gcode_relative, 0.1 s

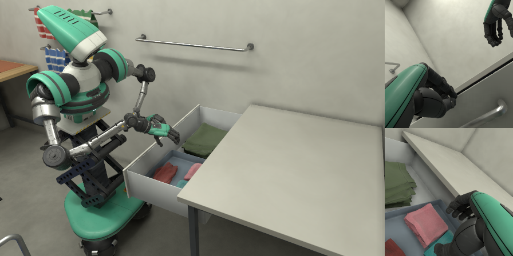R 538 7 237, 15 26 -95, 80 54 27, 60, tips 15 10 125, 21 84 126, 4 84 125, -12 85 121, -28 86 109. L 373 198 166, 89 -2 -45, -45 0 -89, 0, tips 14 -43 124, 21 -52 126, 4 -52 124, -12 -51 122, -27 -53 109. Base. Camera 1194 -956 976, -41 76 -50, 89 46 -4

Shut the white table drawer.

T1 G91 G1 X0.0 Y0.0 Z0.0 A0.0 B0.0 C0.0 S60.0
T2 G91 G1 X2.6 Y-0.4 Z-7.1
